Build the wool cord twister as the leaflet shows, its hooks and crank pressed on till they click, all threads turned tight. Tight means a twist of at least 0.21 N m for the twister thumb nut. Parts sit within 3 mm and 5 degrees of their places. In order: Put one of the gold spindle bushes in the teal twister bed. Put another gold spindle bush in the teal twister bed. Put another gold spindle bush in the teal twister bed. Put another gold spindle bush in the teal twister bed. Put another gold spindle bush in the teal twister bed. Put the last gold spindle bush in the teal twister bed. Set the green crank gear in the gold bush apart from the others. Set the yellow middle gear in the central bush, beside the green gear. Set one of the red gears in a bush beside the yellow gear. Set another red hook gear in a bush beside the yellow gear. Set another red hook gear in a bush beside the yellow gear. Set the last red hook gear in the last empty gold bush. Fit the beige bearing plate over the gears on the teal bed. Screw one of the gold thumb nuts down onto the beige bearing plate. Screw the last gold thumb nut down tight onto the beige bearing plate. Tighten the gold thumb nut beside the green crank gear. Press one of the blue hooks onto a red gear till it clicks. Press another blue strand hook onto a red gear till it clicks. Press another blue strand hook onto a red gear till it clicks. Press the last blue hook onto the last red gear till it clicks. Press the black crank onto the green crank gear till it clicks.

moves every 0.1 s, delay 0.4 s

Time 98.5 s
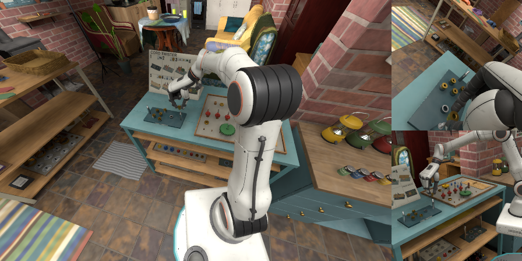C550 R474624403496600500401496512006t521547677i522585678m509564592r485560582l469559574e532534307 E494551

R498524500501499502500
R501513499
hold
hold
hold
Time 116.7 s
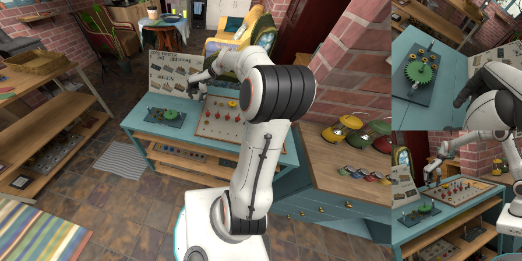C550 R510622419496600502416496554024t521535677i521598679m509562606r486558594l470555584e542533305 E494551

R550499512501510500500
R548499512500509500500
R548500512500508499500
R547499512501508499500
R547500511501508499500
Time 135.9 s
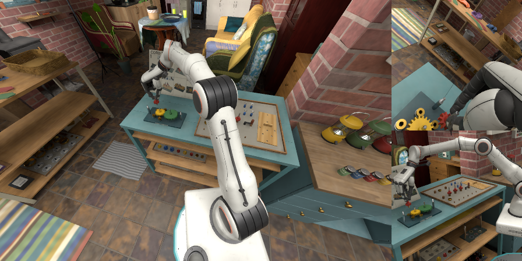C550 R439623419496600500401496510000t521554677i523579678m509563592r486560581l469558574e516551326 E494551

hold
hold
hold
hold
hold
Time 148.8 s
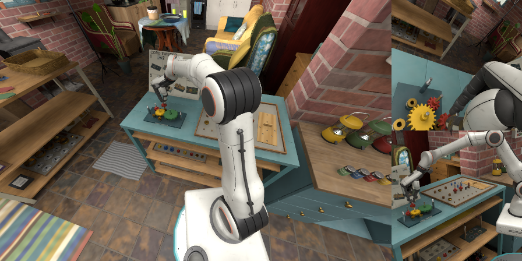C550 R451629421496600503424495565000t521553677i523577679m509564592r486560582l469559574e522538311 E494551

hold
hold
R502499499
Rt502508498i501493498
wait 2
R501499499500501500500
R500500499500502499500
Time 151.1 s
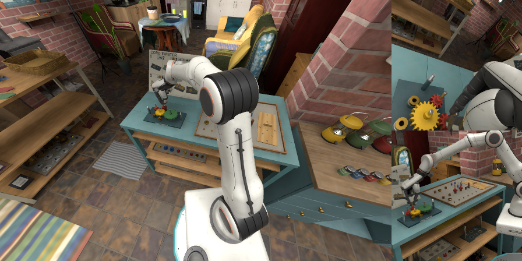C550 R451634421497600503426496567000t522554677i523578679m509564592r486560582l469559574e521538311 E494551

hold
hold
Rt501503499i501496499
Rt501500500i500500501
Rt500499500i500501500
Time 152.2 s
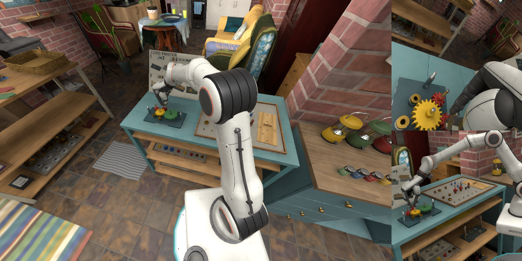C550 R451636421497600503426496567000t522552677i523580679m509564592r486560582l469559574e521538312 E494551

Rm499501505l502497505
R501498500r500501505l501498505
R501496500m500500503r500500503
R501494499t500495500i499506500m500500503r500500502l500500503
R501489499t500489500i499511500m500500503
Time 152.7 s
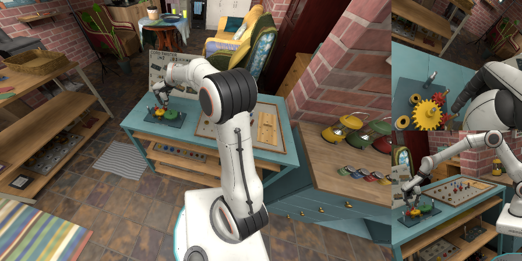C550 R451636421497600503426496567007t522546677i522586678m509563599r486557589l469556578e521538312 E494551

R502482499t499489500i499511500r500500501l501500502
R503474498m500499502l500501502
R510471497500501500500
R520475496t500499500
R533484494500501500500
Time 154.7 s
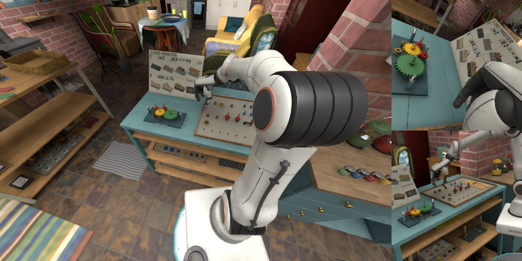C550 R519621409496600504434494575023t521535677i522597678m509562605r486557594l469556585e542527287 E494551

R547503492499502499500
R536508493
R523513496499501499500
R510518498
R503517499
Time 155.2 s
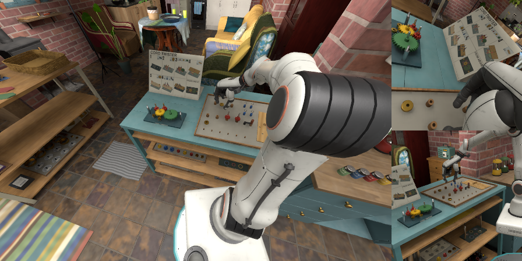C550 R548622404496600504437494578023t521535677i522597678m509562605r486557594l469556585e546526286 E494551

hold
hold
hold
hold
hold
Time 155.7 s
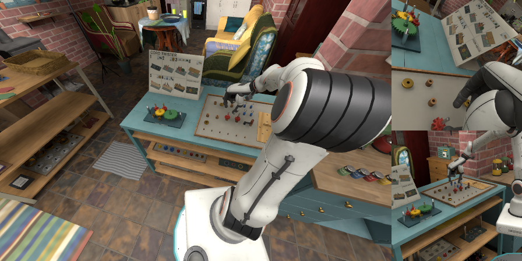C550 R556629403497600503438495578023t521535677i522597678m509562605r486557594l469556585e548527289 E494551

R499500500
hold
hold
hold
R500508499t500507500i500495500
R500517498t500512500i500489500
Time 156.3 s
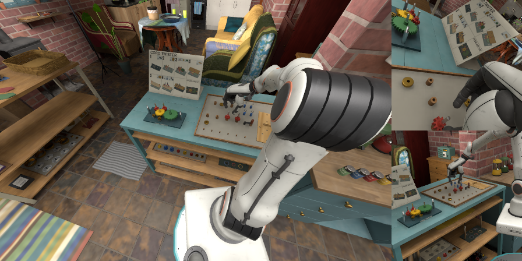C550 R556629403497600503438495578023t521535677i522597678m509562605r486557594l469556585e548527289 E494551

R500521499i500488500
R500517499t500504499i500496499m500500499r500500499l501500499
R500509499t500501500i500498500m500500501r499500500l501500500
Rt500501499i500498499m500499500r500500499
Rt501506499i501494499m500499497r500501497l500500498
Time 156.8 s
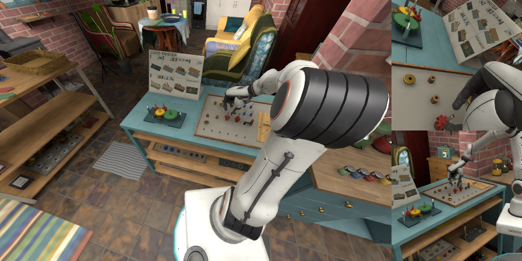C550 R556636403497600503438496578007t521546677i522587678m509562605r486557594l469556585e549528291 E494551

Rt500502500i500499500m499500500r500500501l500499500
Rt500503501i500498501m500500501r500500501l500500501
Ri500499501
Rt499504500i500496500
Rt500506500i501495500
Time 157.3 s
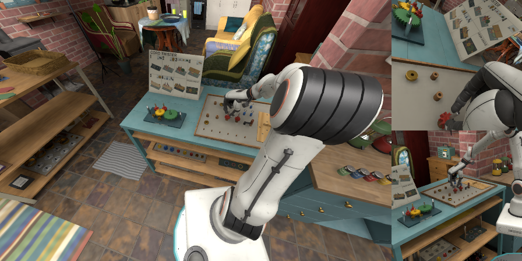C550 R556638403497600503438495578001t522550676i523583677m509562603r486557592l470555583e549528292 E494551

Rt500506500
Rt500505500i500495500
Rt500502499i500497499m500500499l501500499
Rt501505497i501493497m500500496r500500496l501500496
R500500500t501506497m500499495
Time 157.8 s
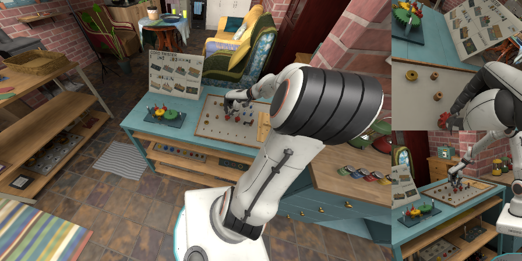C550 R556638403497600503438495578000t521554677i523580679m509562605r486557594l470555585e549528292 E494551

Rt501509498i501493498m500500495r500500496l501501496
Rm500500495r500500496l501501496
Rm500500495r500500496
Ri501492498m500500496r500501496l500501497
Rt500507498m500500496r500501496l500501497
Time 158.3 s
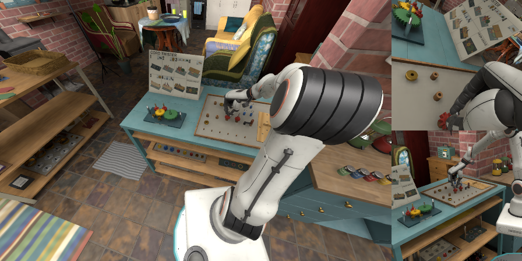C550 R556638403497600503438495578000t521554676i523579678m509561601r486557590l470556581e549528292 E494551

R500498499
R500489499m500501497r499501497l500501497
R500478499
R498466499500499500500
R494458499500497500500t501507498m500501499r500502499
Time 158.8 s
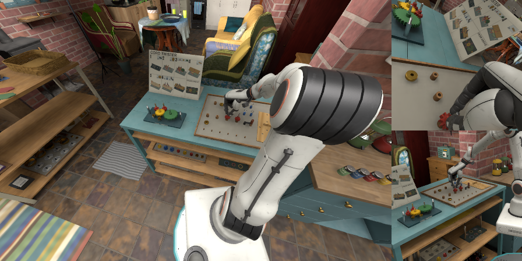C550 R556637403497600503438495578000t521555677i523579679m509562594r486558584l470558576e549528292 E494551

R485458500500497500500
R476463500500496500500
R465473500499495500500
R456482501499495500500
R452491502500495501500
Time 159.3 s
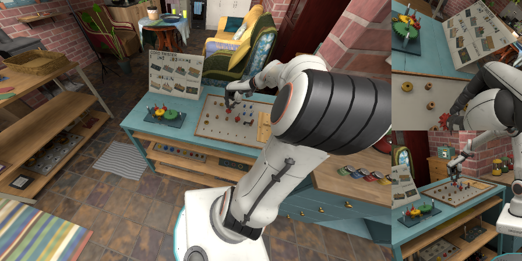C550 R552620403497600504436495576000t520555677i523579679m509564592r486560582l469558574e546526285 E494551

R450496501500495501500
R449499501500494501500
R449499501501494501500
R449499501501494501500t502508498
R449499501501494501500
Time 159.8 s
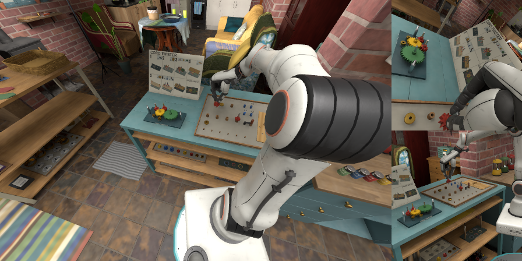C550 R529611404497600503429496570000t520555677i523579679m509564592r486560581l469558574e542526283 E494551

R450500501501494501500
R449500501500494502500
R449499501500494502500
R450499502501494501500
R449499502501494501500
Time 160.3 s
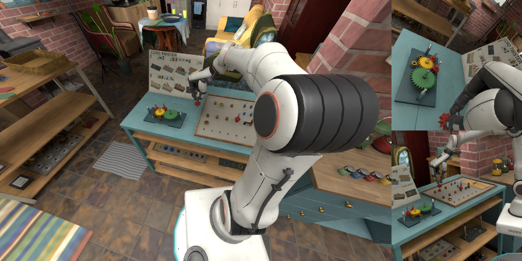C550 R501611405498600503421497561000t521555677i523579679m509564592r486560581l469558574e539526286 E494551

R449499501501494502500
R450499501501494502500
R450499501501494502500
R450499501501495501500
R450501502501495501500
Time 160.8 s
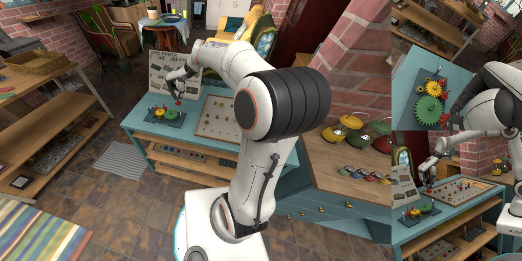C550 R469611406497600502414496551000t521555677i523579679m509564592r486560581l469558574e533529294 E494551

R454508502500495502500
R460517501500496502500
R470527501501496502500
R482534500501496502500
R493531500
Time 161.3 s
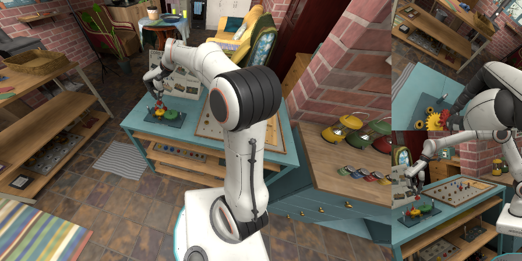C550 R445613407497600501409497542000t521555677i523579679m509564592r486560581l469558574e523534304 E494551

R499524500501500501500
R502512500
hold
hold
hold
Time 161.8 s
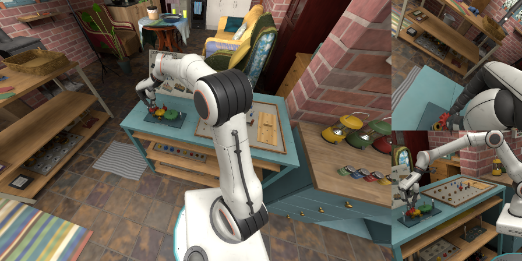C550 R435628407496600501407496538000t521555677i523579679m509564592r486560581l469558574e518538310 E494551

hold
hold
hold
R502499499
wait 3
R501500499500502501500
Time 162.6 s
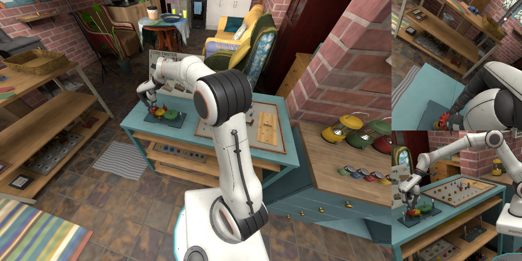C550 R435629407496600502408496538000t521555677i523579679m509564592r486560581l469558574e518538310 E494551

R501501500500507501500t503508498i501493498
R501501500500510500500
R500501499500510500500
R500501499501508501500
R500501499501504500500
R501501499
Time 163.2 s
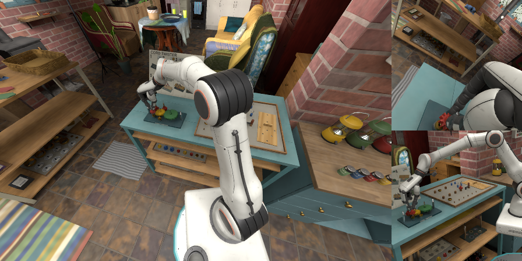C550 R435630407495600501411495546000t522555677i523579679m509564592r486560581l469558574e518538309 E494551

R501502499
R501502499
R501502499
R501503500
R501504500
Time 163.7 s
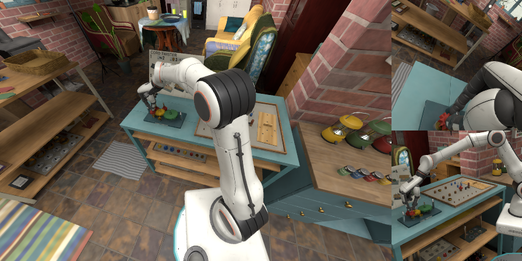C550 R435632407495600502415495553000t522555677i523579679m509564592r486560581l469558574e518537307 E494551

R501504499
R502504499t500507497
R502505499
R502498499
hold
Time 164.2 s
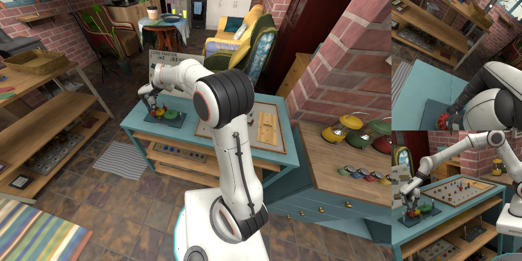C550 R435633407495600502415495552000t523555677i523579679m509564592r486560581l469558574e518537308 E494551

hold
hold
hold
hold
R501495499
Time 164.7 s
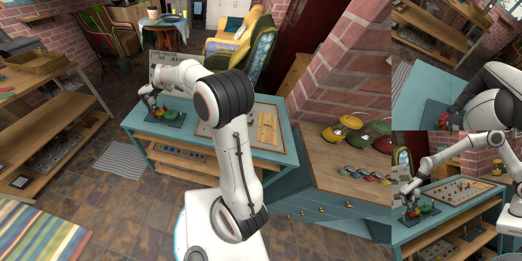C550 R435634407495600502415495552000t522555676i523579679m509564592r486560581l469558574e518537308 E494551

R502490499
R502488499
R501489499
R501493499
hold
R501499499
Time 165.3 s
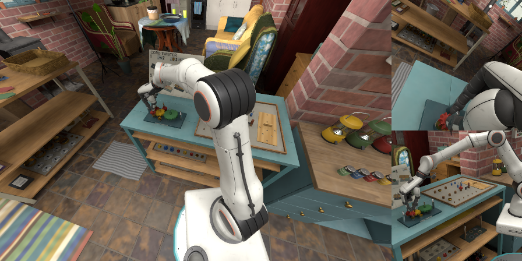C550 R435630407495600502415495553000t522555676i523579679m509564592r486560581l469558574e519537307 E494551

Rt499506499i501491497
hold
hold
R501499499500498501500
R501500499501494501500t501508498i501493498
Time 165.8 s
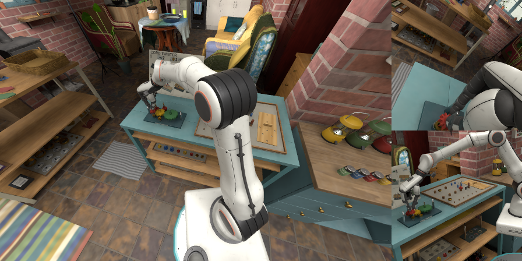C550 R435629407496600502415495552000t522554677i523579679m509564592r486560581l469558574e519536307 E494551

R502501499501492502500
R501502499501492502500
R502502499501492502500
R502501499500491502500
R502500500500493502500
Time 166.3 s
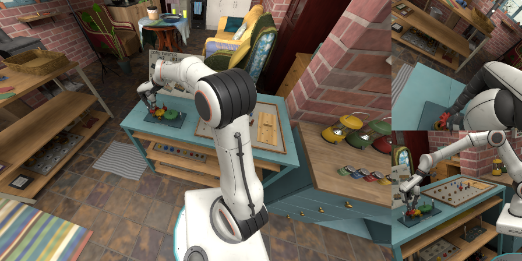C550 R435630407494600503411493546000t520554677i523579679m509564592r486560581l469558574e519537308 E494551

R501501500
R500502499
R501502499
R501502499t502507498i501492497
R501504499
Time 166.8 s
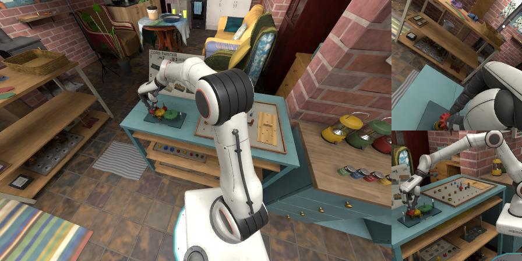C550 R435631407491600503407490534000t520555677i523579679m509564592r486560581l469558574e519539311 E494551

R501505499
R501498499
hold
hold
hold
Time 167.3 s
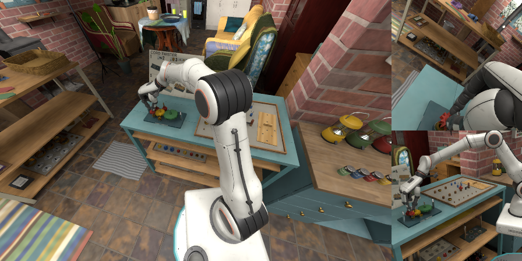C550 R435632407490599503407490534000t521554677i523578678m509564592r486560581l469558574e519539311 E494551

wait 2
R502494498
R502490498
hold
R501497500
hold
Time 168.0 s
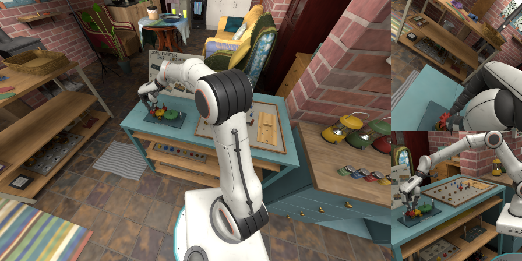C550 R435630407491600503407490534000t521554677i523578678m509564592r486560581l469558574e519539311 E494551

hold
hold
R500499499500505499500
R500500499500509498500
R500501498499511498500
R500501498499511498500
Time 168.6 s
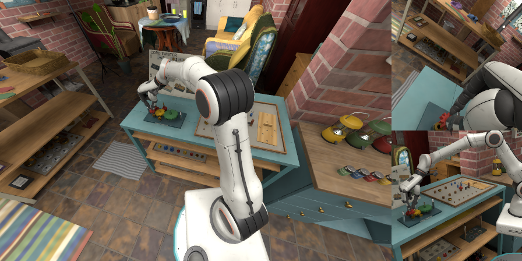C550 R435629407491600503407490534000t521554677i523578678m509564592r486560581l469558574e519538310 E494551

R500500499500511498500t502508497i501494498
R500500499500510498500
R500501499500506498500
R501501499
R501501499
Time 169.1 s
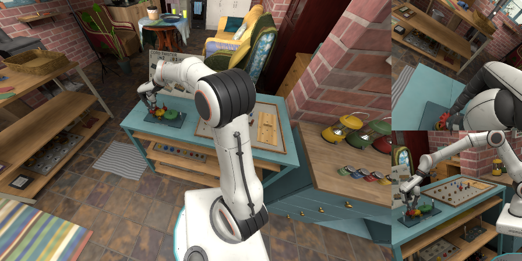C550 R435630407494600502414494551000t521554677i523578678m509564592r486560581l469558574e519537307 E494551

R501501499
R501502499
R501504499
R501504499
R501504499
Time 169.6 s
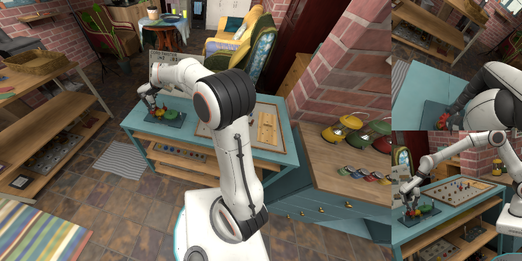C550 R435631407497600502418496557000t522554677i523578678m509564592r486560581l469558574e518536306 E494551

R501503499
R501504499
R501504499
R501503499
R502501499
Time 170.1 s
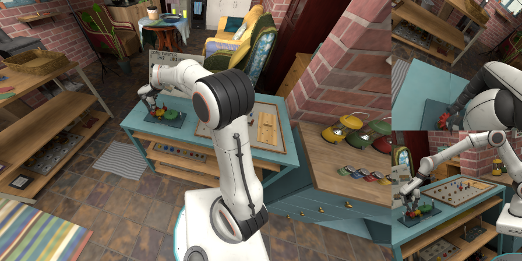C550 R435634407497600502418496557000t522554677i523578678m509564592r486560581l469558574e518537307 E494551

hold
hold
hold
Rt501504499i501497499
Rt499500500i500499500
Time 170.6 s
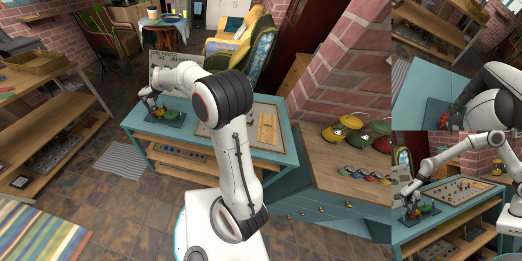C550 R435636407497600502418496557000t522554677i523578678m509564592r486560581l469558574e517537307 E494551

Rt500499500i500501500
Rt500498500i499502500
Rt501498500i500502500
Rt500497500i499503500
Rt500496500i499505500m500500503r500498503l501498503
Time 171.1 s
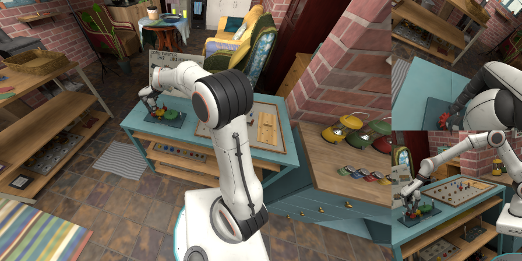C550 R435636407497600502418496557000t521552677i523579678m509564592r486560581l469558574e517537307 E494551

Rm500502505r500496505l500498505
Rm500498509r500498509
Rm499499506
R501498499r500501505l501500502
R501497499m499500503r500500503l501500502
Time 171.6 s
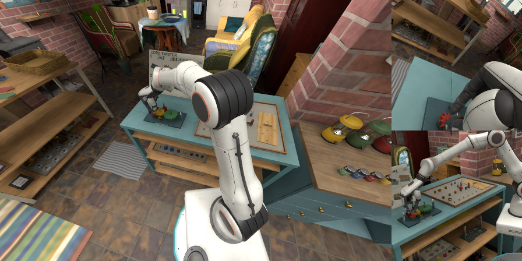C550 R435636407497600502418496557005t521548677i522584678m509565596r486557586l469556578e517537307 E494551

R501493499t500496500i500505500m500500503r500500503l501500502
R501489499t500490500i499510500m500500503l500500502
R501483499t500488500i499512500m500500502l500500502
R502476499i499509500m500499502l500500503
R509472498500501500500
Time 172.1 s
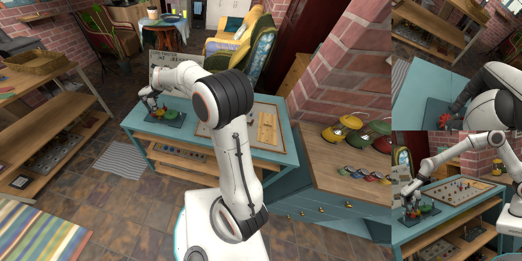C550 R435635407497600502418496557006t521547677i522586678m509563603r486557593l470556581e518537307 E494551

R520474498500502500500l501499502
R532483497500503500500
R543492497500503500500
R550498496499503500500
R553500496499504500500
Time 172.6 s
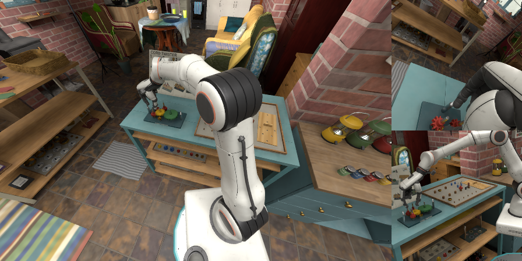C550 R439623406497600503419496558023t521535677i521597678m509562606r486557594l469556584e521534303 E494551

R552500496500504500500
R553500496500504499500
R554500496499504499500
R553500496499504499500
R553499496499505499500
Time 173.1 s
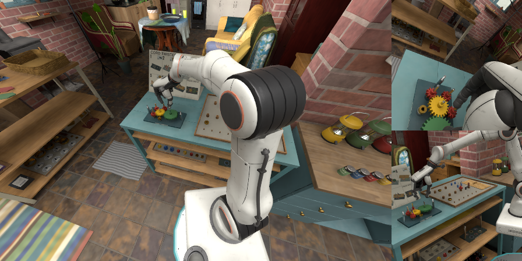C550 R465621405495600504423494564023t521535677i521597678m509562606r486557594l470555585e531529293 E494551

R554499496499505499500
R553500497499504499500
R552501497499504499500
R553501496500505498500
R554500496500505498500
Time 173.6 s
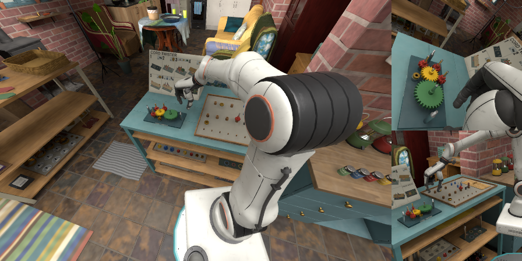C550 R496621403495600504429494571023t521535677i521597678m509562606r486557594l470555585e538526284 E494551

R553500496499505499500
R553500497499505499500
R553500496499504499500
R554500496499504499500
R553500497500504499500
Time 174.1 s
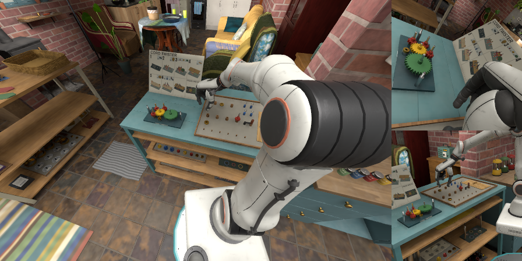C550 R524621401496600504436494577023t521535677i521597678m509562606r486557594l470555585e541525280 E494551

R552501497500504498500
R552500496499504498500
R551500496499504499500
R545503497499503499500
R535508498499502499500
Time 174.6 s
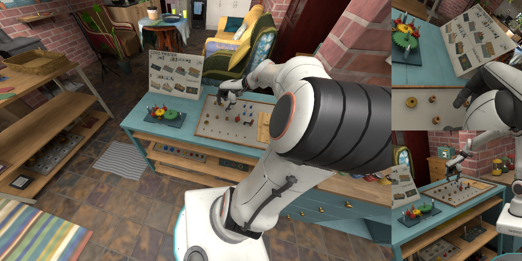C550 R553621400497600505442494581023t521535677i521597678m509562606r486557594l470555585e544525280 E494551

R522514499
R510518500500501499500
R502516499
R500508499
hold
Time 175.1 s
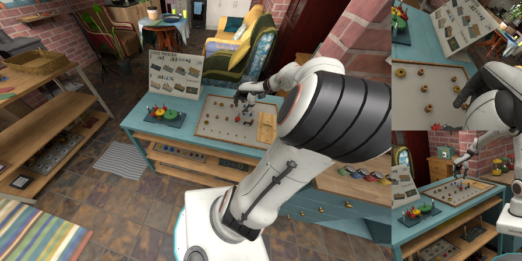C550 R571625399496600504446494584023t521535677i521597678m509562606r486557594l470555585e550527286 E494551

hold
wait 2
R499500499
R498500499
hold
hold
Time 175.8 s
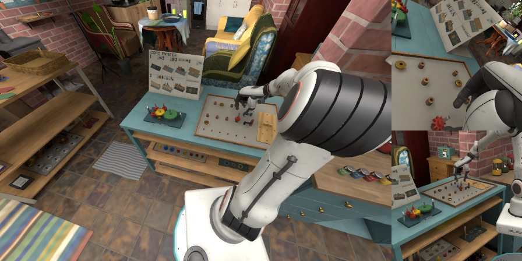C550 R572629399497600504446495584023t521535677i521597678m509562606r486557594l470555585e550527287 E494551

hold
R500505500t500507500i500494500
R500511500t500513500i500488500
R500515500t500504499i500496499m500500499r500500499l500500499
R500514500t501507498i501493498m500500496r500500496l500501497
R500512500t500503500i500496500m499500500r499500500l500501500
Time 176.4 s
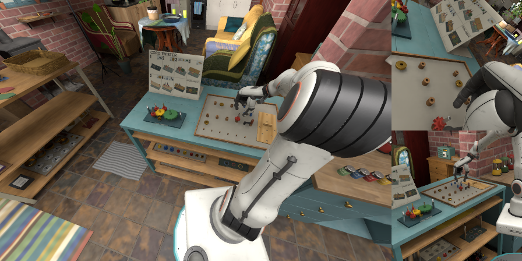C550 R571630399497600504446495584022t521536677i521597678m509562606r486557594l470555585e550527287 E494551

R500509499t500502500i500498500m500500501r500500501l500500501
R499505499t500503499i500496499m500500498r500501498l501500498
Rt500501500i500499500m500500501r500500501l501499501
Rt500502500i500499500m500499500r500500501l501500500
Rt499498501i499503501m500500502l500500502
